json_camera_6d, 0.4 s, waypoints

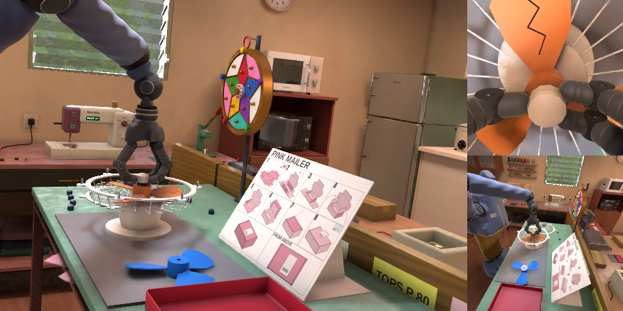R -254 74 1416, -10 98 16, 80 -2 60, 24, tips 0 -25 158, 15 22 160, -15 22 159. Base. Camera 1333, 10 -98 -16
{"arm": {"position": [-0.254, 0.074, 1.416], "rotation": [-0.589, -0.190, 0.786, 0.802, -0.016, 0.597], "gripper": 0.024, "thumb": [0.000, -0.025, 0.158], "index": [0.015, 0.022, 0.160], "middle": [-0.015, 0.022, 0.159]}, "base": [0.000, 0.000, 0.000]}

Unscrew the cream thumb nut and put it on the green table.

{"arm": {"position": [-0.254, 0.076, 1.416], "rotation": [-0.731, -0.185, 0.657, 0.675, -0.052, 0.736], "gripper": 0.010, "thumb": [0.000, -0.009, 0.150], "index": [0.015, 0.007, 0.153], "middle": [-0.015, 0.009, 0.153]}, "base": [0.000, 0.000, 0.000]}
